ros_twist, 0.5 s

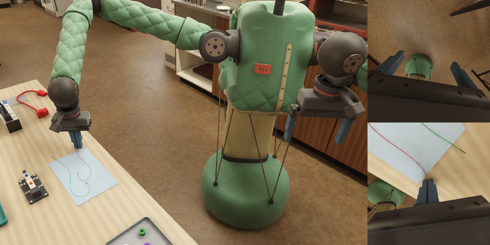R 524 -711 12, 0 0 -100, 14 -99 0, 1. L 694 -22 218, 0 0 -100, 0 -100 0, 110. Camera 1252 -299 644, -81 -5 -58, -7 100 0

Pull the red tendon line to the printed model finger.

right_twist: {linear: {x: -0.002, y: 0.000, z: 0.071}, angular: {x: 0.00, y: 0.00, z: 0.00}}
right_gripper: {position: 0.005}
left_twist: {linear: {x: -0.001, y: 0.001, z: 0.000}, angular: {x: 0.00, y: 0.00, z: 0.00}}
left_gripper: {position: 0.110}
